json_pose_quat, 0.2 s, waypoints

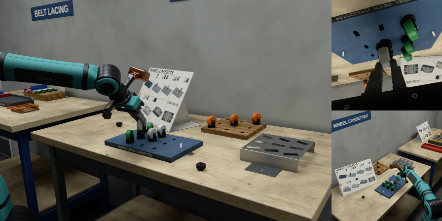R 549 -57 125, 60 24 -76, -38 93 0, 17. Camera 89 -1094 420, 47 85 -23, 87 -49 -4
{"arm": {"position": [0.549, -0.057, 0.125], "rotation": [0.338, -0.181, 0.921, 0.064], "gripper": 0.017}}

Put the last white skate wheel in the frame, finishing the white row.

{"arm": {"position": [0.544, -0.058, 0.095], "rotation": [0.336, -0.181, 0.922, 0.064], "gripper": 0.000}}
